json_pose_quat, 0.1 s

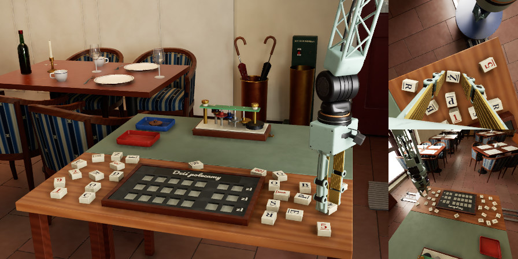R 366 -439 37, 0 1 -100, 50 87 0, 56. Base. Camera 351 854 690, 29 -90 -33, -95 -30 -2
{"arm": {"position": [0.366, -0.439, 0.037], "rotation": [0.003, -0.258, -0.966, -0.002], "gripper": 0.056}, "base": [0.000, 0.000, 0.000]}

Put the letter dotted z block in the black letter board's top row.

{"arm": {"position": [0.366, -0.439, 0.031], "rotation": [0.002, -0.258, -0.966, -0.001]}}
